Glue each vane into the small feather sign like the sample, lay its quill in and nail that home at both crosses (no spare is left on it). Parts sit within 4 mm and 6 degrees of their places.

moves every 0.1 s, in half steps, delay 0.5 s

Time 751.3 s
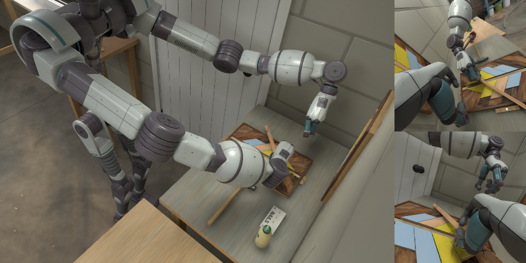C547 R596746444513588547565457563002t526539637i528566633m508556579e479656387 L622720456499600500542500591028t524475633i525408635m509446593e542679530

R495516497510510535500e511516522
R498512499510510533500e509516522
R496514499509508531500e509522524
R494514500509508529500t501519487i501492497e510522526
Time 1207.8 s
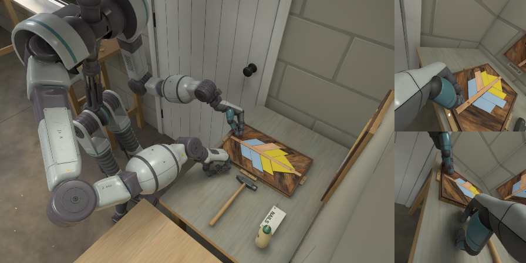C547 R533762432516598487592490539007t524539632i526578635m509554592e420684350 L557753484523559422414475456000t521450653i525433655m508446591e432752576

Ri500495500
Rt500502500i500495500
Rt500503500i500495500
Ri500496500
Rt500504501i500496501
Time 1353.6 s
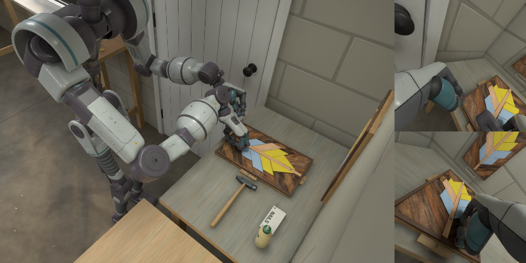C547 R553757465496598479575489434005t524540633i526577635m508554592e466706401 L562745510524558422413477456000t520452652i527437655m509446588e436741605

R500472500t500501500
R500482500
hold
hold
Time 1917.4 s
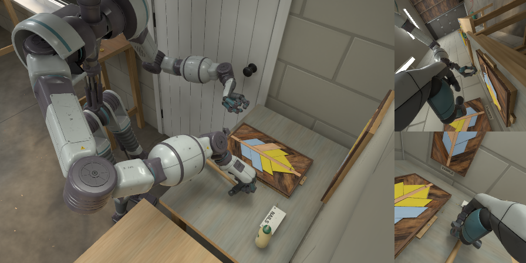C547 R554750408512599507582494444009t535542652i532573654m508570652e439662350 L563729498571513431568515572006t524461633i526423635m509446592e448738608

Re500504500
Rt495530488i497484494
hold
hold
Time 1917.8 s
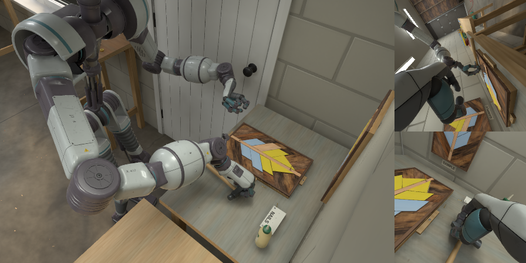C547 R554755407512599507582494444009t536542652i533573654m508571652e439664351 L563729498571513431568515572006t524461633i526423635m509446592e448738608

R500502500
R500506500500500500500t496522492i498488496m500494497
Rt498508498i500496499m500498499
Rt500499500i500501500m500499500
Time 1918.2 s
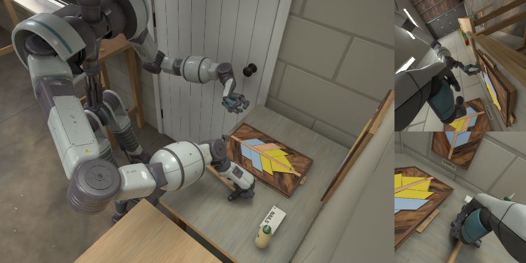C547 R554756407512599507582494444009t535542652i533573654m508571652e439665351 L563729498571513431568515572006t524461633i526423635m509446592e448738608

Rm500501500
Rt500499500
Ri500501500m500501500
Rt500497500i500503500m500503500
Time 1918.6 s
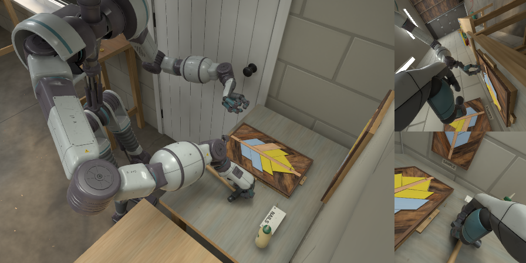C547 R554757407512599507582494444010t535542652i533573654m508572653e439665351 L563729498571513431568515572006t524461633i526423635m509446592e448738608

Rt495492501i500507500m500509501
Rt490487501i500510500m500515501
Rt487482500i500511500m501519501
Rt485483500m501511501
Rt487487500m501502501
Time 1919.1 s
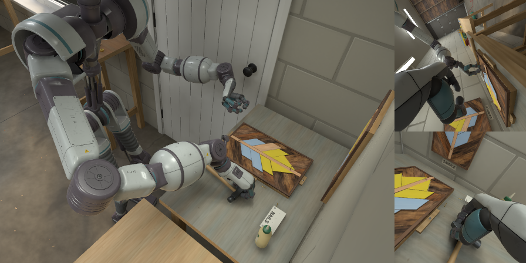C547 R554757407512599507582494444013t535540652i533575654m508573653e439665351 L563729498571513431568515572006t524461633i526423635m509446592e448738608

Rt489490500m500497500
Rt492493500m500497500
hold
Rt496497500
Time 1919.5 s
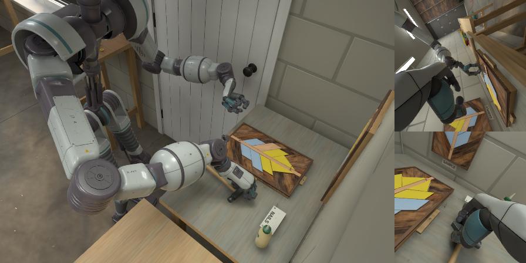C547 R554756408512599507582494444039t526529652i533587654m509591654e439665351 L563729498571513431568515572006t524461633i526423635m509446592e448738608

Rt498498501
Rt499499501
Rt500500501
R498506499t500500501
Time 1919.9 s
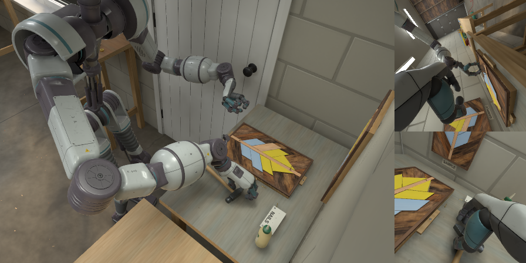C547 R554756408512599508582495443047t517522652i533589654m509590654e440665351 L563729498571513431568515572006t524461633i526423635m509446592e448738608

R498490499t501501501
R500474500t502501501e498482494
R500464500496500501500t502502500
R501464502492500507500t503503499
R502472506487500512500
R504474505484500515500
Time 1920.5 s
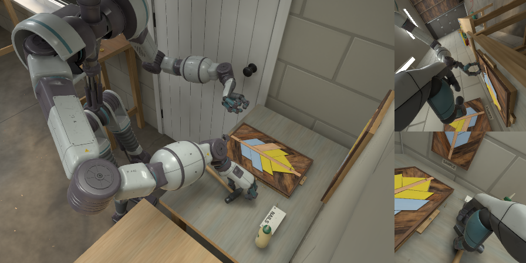C547 R554756408511599508582495443046t518523653i533589654m509589654e439665351 L563729498571513431568515572006t524461633i526423635m509446592e448738608

R503480503483500513500
R503486503486500510500
R501492502
hold
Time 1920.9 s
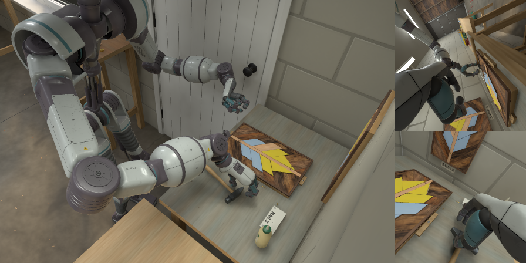C547 R554749408509600503582495444043t520526653i533589654m509589654e442659351 L563729498571513431568515572006t524461633i526423635m509446592e448738608

hold
hold
R499510498499508502500e513500509
R495520497495518506500e524506516
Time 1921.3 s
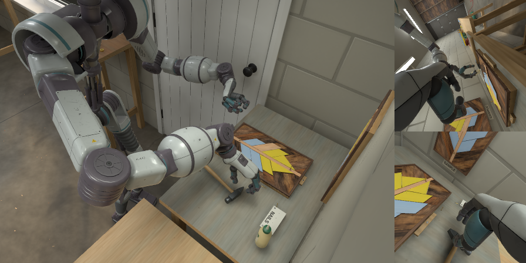C547 R554745408500600493583496444042t521526653i533589654m509589654e448656354 L563729498571513431568515572006t524461633i526423635m509446592e448738608

R493526498493526506500e530516524
R491530498492530507500e533522528
R493526498493526506500
R495522497495520506500
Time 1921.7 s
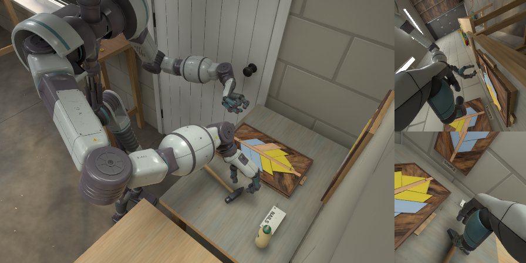C547 R554745408500600493582496443042t521526653i533589654m509589654e449656355 L563729498571513431568515572006t524461633i526423635m509446592e448738608

R497516497497512503500
R498518501
R498522501498500501500
R500518500
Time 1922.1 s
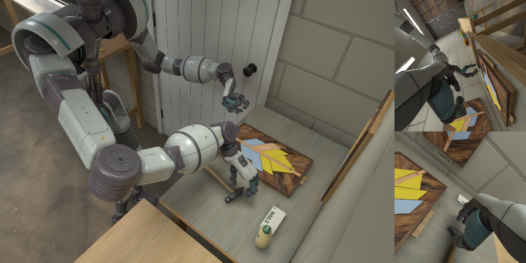C547 R552750407494599489570496429042t521526653i533589654m509589654e455660360 L563729498571513431568515572006t524461633i526423635m509446592e448738608

R500512500
hold
Rt501501500i500499500m500499500
Rt501504500i500496500m500495500
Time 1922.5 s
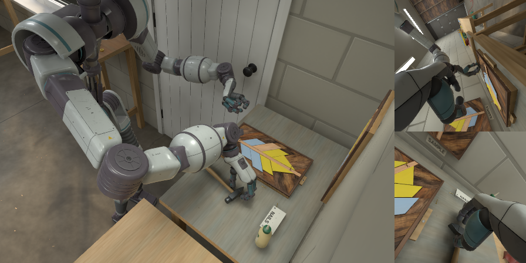C547 R551754407491599488565497424042t521526653i533589654m509589654e457663362 L563729498571513431568515572006t524461633i526423635m509446592e448738608

Rt501508500i500492500m500492500
Rt501511500i500490500m500490500
Rt500511500i500489500m500489500
Rt500510500i500489500m500489500
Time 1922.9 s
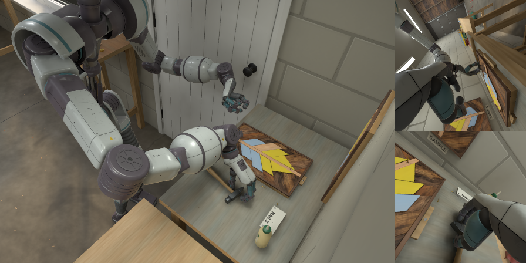C547 R551756407491599488565496424042t521527653i533589654m509589654e457664362 L563729498571513431568515572006t524461633i526423635m509446592e448738608

Rt500509500i500494500m500499500
R498504501t500497500i500495500m500502499
Rt501512496i499494498m499491496
Rt503525491i498488495m499483494
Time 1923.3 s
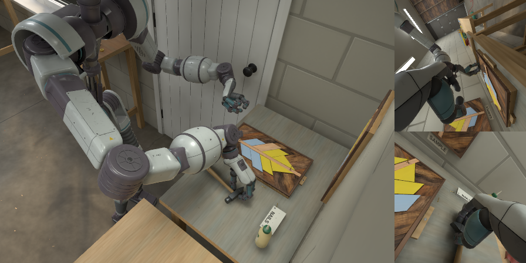C547 R551756407491599487565496424022t521537653i533579655m509578655e457664362 L563729498571513431568515572006t524461633i526423635m509446592e448738608

Rt504536485i497483493m498480492
Rt504536485
hold
Rm500481491
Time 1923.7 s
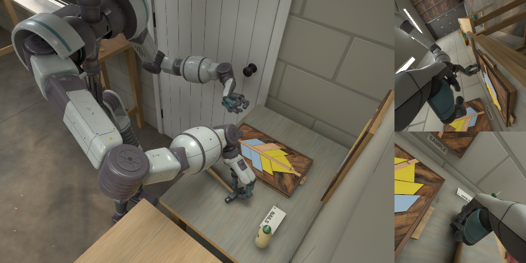C547 R551756407492599487565496424017t521538653i534574655m509577654e457663362 L563729498571513431568515572006t524461633i526423635m509446592e448738608

Ri498483493
hold
hold
R500482500t503533487i496485494m497482492e501484496
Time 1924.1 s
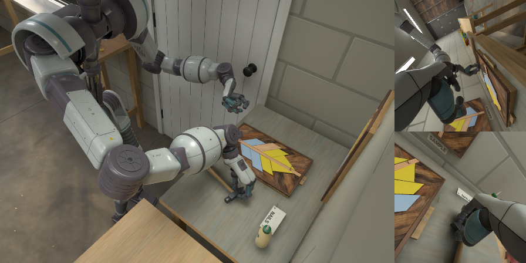C547 R551756407492599487565496424014t521540653i533573654m508575654e457664362 L563729498571513431568515572006t524461633i526423635m509446592e448738608

R501460504502500499500e497474490
R502442514511498495500e485474484
R499442525520496490500t502532488i498486495m499484493e472480475
R501438533525494486500t501532488m499486494e464484471
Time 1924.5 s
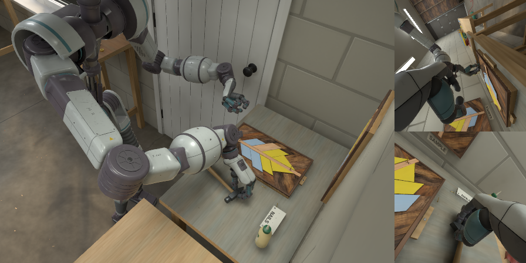C547 R551756407491599487565496424014t522540653i535572654m511575654e457664362 L563729498571513431568515572006t524461633i526423635m509446592e448738608

R503436539528494483500t501531488e460488470
R505432544532494482500i498487495e458490473
R503438545532492482500t501530488m499487494e459494475
R504446543532492482500t501530489i498488496e462500476
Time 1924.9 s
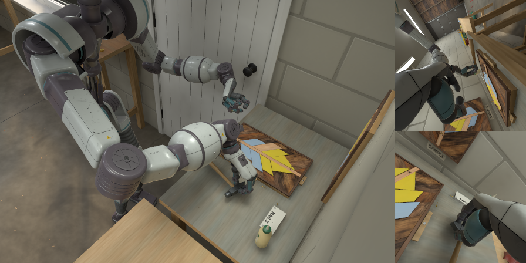C547 R552746410496600494566498425014t523539653i533573654m509573654e454659359 L563729498571513431568515572006t524461633i526423635m509446592e448738608

R504456543532494482500t500530489e463508480
R504464543532494482500e464514484
R504466543532492482500e464518486
R503472545534492482500e465522487
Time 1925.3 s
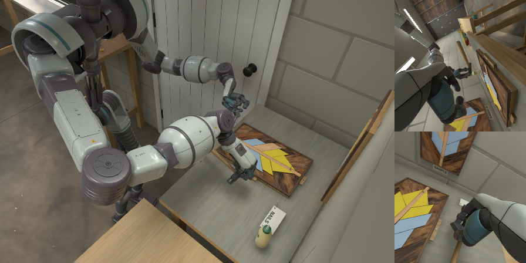C547 R553733420509598515570505429014t523538653i534572654m509574654e446657353 L563729498571513431568515572006t524461633i526423635m509446592e448738607

R505474544534494482500e468526491
R505478544532494482500t503529489i498490496e470530496
R505486544532494482500e472536498
R504492543532494482500e473542500
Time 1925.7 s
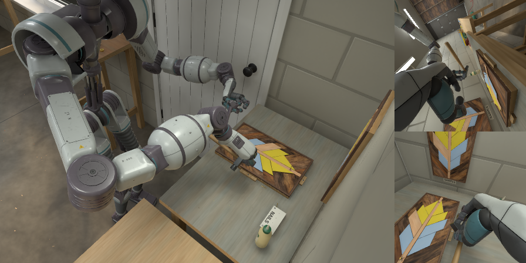C547 R554724430520591537575511435014t521538653i534571654m509574654e438659349 L563729498571513431568515572006t524461633i526423635m509446592e448738608

R504500543532492482500t504531489e474548504
R507496544532492480500e478552509
R505500546532494482500t505532488m499485493e479558515
R505506546534494482500e480566518
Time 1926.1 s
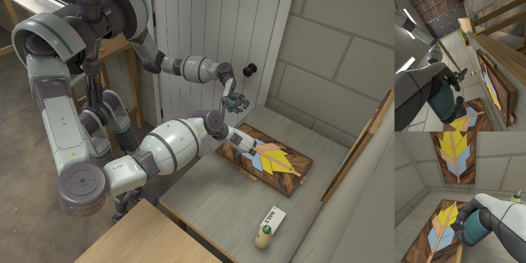C547 R556718440529576558580515441014t520538653i534571654m509575655e432665348 L563729498571513431568515572006t524461633i526423635m509446592e448738608

R507508546534494482500
R505514546532494482500
R505514546532494482500
R506516548532494482500t507532488i497490496m499483493
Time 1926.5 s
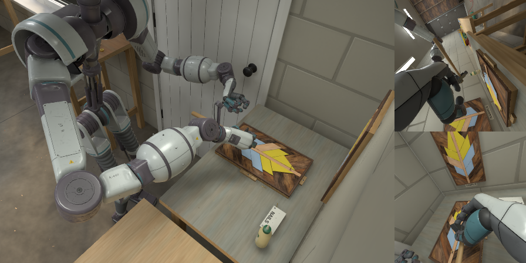C547 R557717451534557575585516449014t519538653i534571654m509575655e428676350 L563729498571513431568515572006t524461633i526423635m509446592e448738608

R507522544530494483500
R505536536525496486500
R504550526518498490500
R502552514511500495500t508532488
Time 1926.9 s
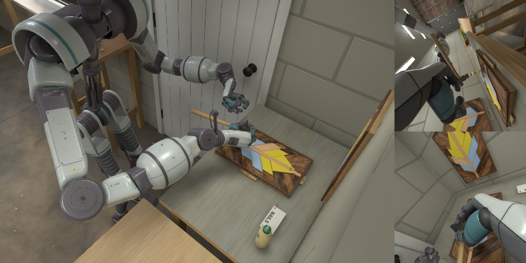C547 R558719461536533587589515458014t518539653i534570654m509576655e424692356 L563729498571513431568515572006t524461633i526423635m509446592e448738608

R499544504
R500532500
R500524500
R500514500t509532488m498482492
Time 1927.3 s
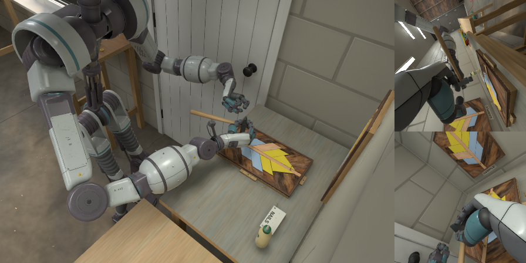C547 R560725469534513593592512464014t518539653i533571654m510576655e421709367 L563729498571513431568515572006t524461633i526423635m509446592e448738608

hold
hold
R500476500501500502500
R500452500t510533487
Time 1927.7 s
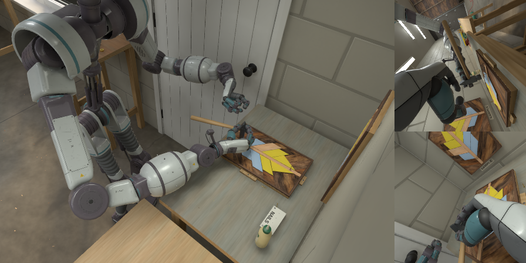C547 R560733470535511593593512464014t518539653i533571654m510576655e419714371 L563729498571513431568515572006t524461633i526423635m509446592e448738608

R500428500499500502500
R501422502499498504500e521448465
R502414499499498504500e525442463
R502420499i498488495m498481491e522448468
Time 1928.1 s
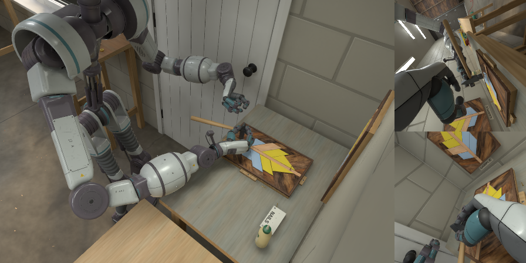C547 R560732470535511593592512464014t518539653i533571654m510576655e419714370 L563729498571513431568515572006t524461633i526423635m509446592e448738608

R500436500t509533487i498487495e518460476
R500454500e514470483
R500476500e507482489
R500508500
